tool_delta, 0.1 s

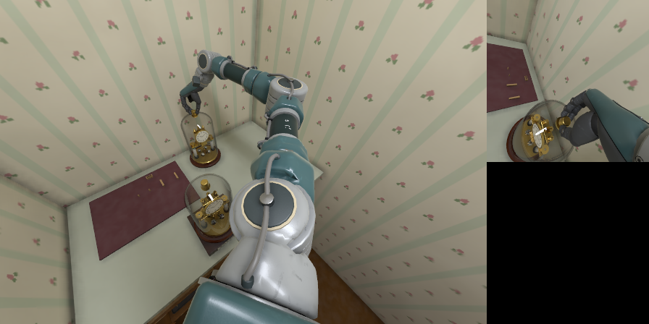R -221 396 645, 0 100 -1, -98 0 21, 13, tips 15 32 124, 24 60 126, 6 60 125, -11 43 56, -22 42 51. Base. Head -73 49. Camera 701, 0 76 66, 100 0 0

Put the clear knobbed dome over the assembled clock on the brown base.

R500500503500500500487t502518494i498489496m500493497r500500500l500500500 B500500500
